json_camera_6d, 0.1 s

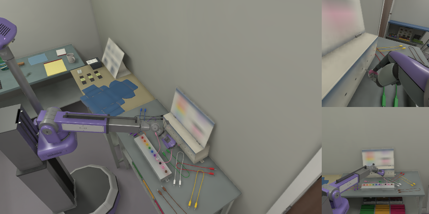R 113 276 1589, 43 44 79, 54 58 -61, 0, tips 18 44 121, 16 65 123, 7 33 70, -8 29 64, -17 31 56. Base. Camera 1392, -3 -71 -70
{"arm": {"position": [0.113, 0.276, 1.589], "rotation": [0.724, -0.690, -0.017, 0.537, 0.579, -0.614], "gripper": 0.000, "thumb": [0.018, 0.044, 0.121], "index": [0.016, 0.065, 0.123], "middle": [0.007, 0.033, 0.070], "ring": [-0.008, 0.029, 0.064], "little": [-0.017, 0.031, 0.056]}, "base": [0.000, 0.000, 0.000]}

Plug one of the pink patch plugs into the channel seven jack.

{"arm": {"position": [0.117, 0.278, 1.589], "rotation": [0.695, -0.719, 0.005, 0.581, 0.557, -0.594], "gripper": 0.000, "thumb": [0.019, 0.059, 0.113], "index": [0.018, 0.046, 0.118], "middle": [0.007, 0.033, 0.069], "ring": [-0.008, 0.029, 0.062], "little": [-0.017, 0.031, 0.057]}, "base": [0.000, 0.000, 0.000]}
